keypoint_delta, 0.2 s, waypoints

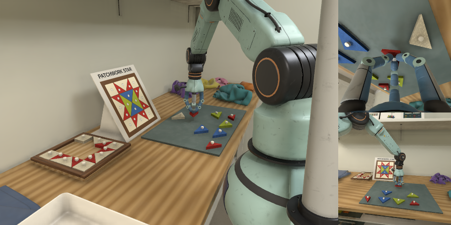R 120 351 1066, 1 100 0, 11 0 99, 8, tips 0 -13 146, 11 6 146, -10 5 147. Base. Camera 419, 0 33 95, 100 -1 0

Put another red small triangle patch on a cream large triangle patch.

R474487468503500508499500492t500503498i496498498m505497497 B500500500
